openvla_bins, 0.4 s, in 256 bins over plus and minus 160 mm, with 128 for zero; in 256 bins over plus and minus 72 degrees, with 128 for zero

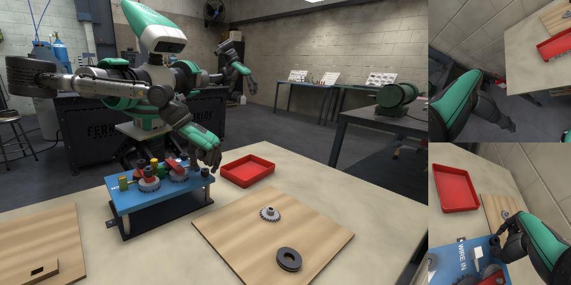R -24 70 565, -3 93 36, 99 7 -9, 17, tips 17 25 124, 17 68 126, 7 44 65, -10 42 57, -22 41 52. L 130 -245 996, -2 93 36, -83 -22 51, 96, tips 15 12 123, 21 -106 124, 4 -106 125, -13 -107 122, -28 -104 102. Base. Camera 383, 3 -93 -36

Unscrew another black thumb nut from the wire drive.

120 100 113 126 185 150 47 127 130 128 127 127 128 127 128 132 128 128 130 128 127 130 128 128 128 128 128 128 255 128 128 128 128 128 128 128 128 128 128 128 128 128 128 128 128 128 128
